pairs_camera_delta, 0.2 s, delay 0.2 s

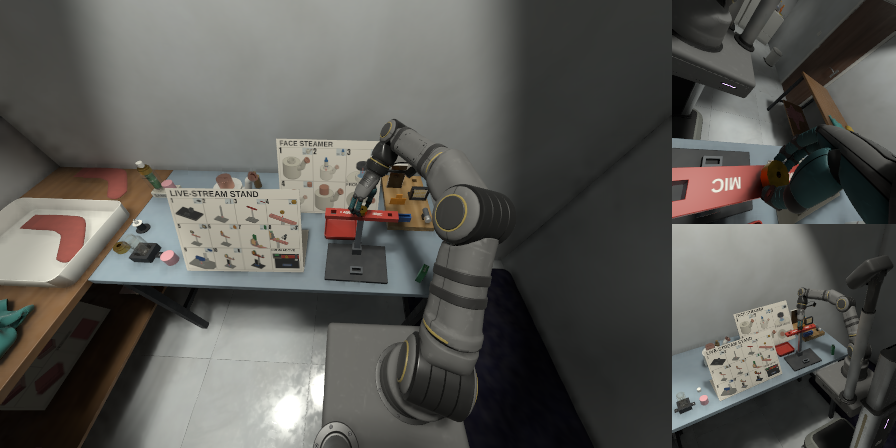R 77 -44 663, -2 62 78, -74 52 -42, 26, tips 13 20 104, 20 59 105, 5 58 105. Base. Head 2 52. Camera 1542, 0 -62 -78

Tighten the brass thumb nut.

position x=+0 y=+0 z=+0 rotation rx=+0.0 ry=+4.6 rz=+5.7 grip=-18 thumb thumb_x=+3 thumb_y=+29 thumb_z=-11 index index_x=-2 index_y=-17 index_z=-5 middle middle_x=+0 middle_y=-15 middle_z=-6 | base forward=+0 left=+0 turn_left=+0.0 | head pan=-0.1 tilt=-0.2
